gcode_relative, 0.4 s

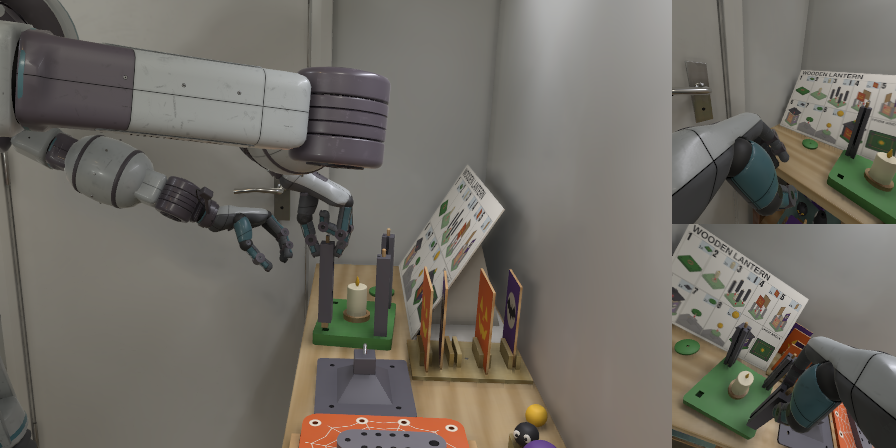R 544 248 1015, 3 -1 -100, 95 -30 3, 9, tips 21 37 153, 23 77 155, 9 56 78. L 466 494 914, 52 -38 -76, -75 -63 -19, 40, tips 22 -28 153, 30 -88 154, 5 -88 155. Base. Camera 335 -972 1414, 17 95 -27, 98 -17 2

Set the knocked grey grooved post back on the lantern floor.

T1 G91 G1 X-0.2 Y0.8 Z-4.0 A0.6 B-1.2 C-0.5 S0.0
T2 G91 G1 X0.0 Y0.0 Z0.0 A0.0 B0.0 C0.0 S39.8
